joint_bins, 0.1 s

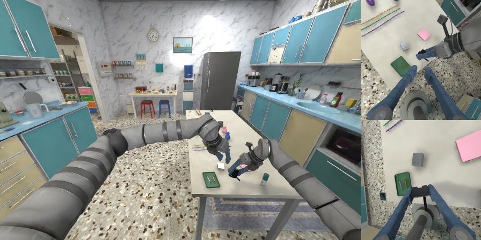R joints 59 28 -47 72 -142 99 -16, 685 -158 895, 20 38 -90, 30 -90 -32, 39. L joints 89 20 -82 93 -128 80 -157, 611 -73 1043, 36 -40 -84, -53 -83 17, 23. Camera 110 23 1461, 88 22 -41, 24 -97 0

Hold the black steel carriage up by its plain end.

132 125 128 119 130 134 132 61 128 128 128 128 128 128 128 46
